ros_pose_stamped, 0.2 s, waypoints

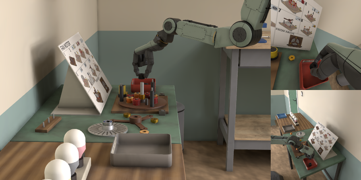R 574 -338 83, 11 3 -99, 81 -59 7, 13, tips 20 34 148, 20 78 150, 8 54 75, -13 51 67. Base. Camera 529 1663 511, 4 -97 -25, -100 -4 -1
pose: {position: {x: 0.5737, y: -0.3384, z: 0.0830}, orientation: {x: 0.889, y: 0.455, z: 0.056, w: 0.012}}
gripper: {position: 0.0132}
thumb: {thumb_x: 0.0195, thumb_y: 0.0337, thumb_z: 0.1485}
index: {index_x: 0.0204, index_y: 0.0783, index_z: 0.1502}
middle: {middle_x: 0.0084, middle_y: 0.0538, middle_z: 0.0754}
ring: {ring_x: -0.0133, ring_y: 0.0512, ring_z: 0.0671}
base: {forward: 0.0000, left: 0.0000, turn_left: 0.000}

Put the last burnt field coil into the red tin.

pose: {position: {x: 0.5736, y: -0.3383, z: 0.0620}, orientation: {x: 0.889, y: 0.455, z: 0.056, w: 0.012}}
gripper: {position: 0.0000}
thumb: {thumb_x: 0.0206, thumb_y: 0.0403, thumb_z: 0.1473}
index: {index_x: 0.0215, index_y: 0.0717, index_z: 0.1488}
middle: {middle_x: 0.0084, middle_y: 0.0538, middle_z: 0.0756}
ring: {ring_x: -0.0133, ring_y: 0.0510, ring_z: 0.0675}
